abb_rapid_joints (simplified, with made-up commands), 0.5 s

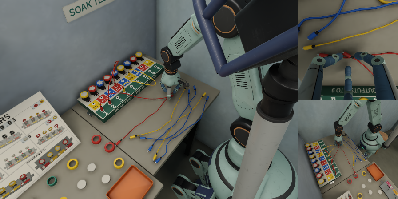R joints 13 13 121 2 36 -72, 369 -96 31, 0 -3 -100, 53 85 -2, 36, tips 0 -24 147, 23 13 147, -23 14 146. Torso joints 169. Base. Camera -1 489 781, 43 -49 -76, -77 -64 -3
MoveAbsJ [13.0,13.0,120.6,1.6,35.6,-72.0], v10, fine, tool0;
g_MoveTo 36.2;
Set_thumb [0.0,-24.4,146.9];
Set_index [23.3,13.3,146.5];
Set_middle [-23.5,13.6,146.5];
Set_torso [168.5];
Set_base [0.0,0.0,0.0];

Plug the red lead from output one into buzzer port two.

MoveAbsJ [13.1,14.0,121.2,1.7,34.0,-71.6], v30, fine, tool0;
g_MoveTo 36.3;
Set_thumb [0.0,-24.5,146.9];
Set_index [23.4,13.7,146.4];
Set_middle [-23.3,13.6,146.4];
Set_base [0.1,0.0,0.0];
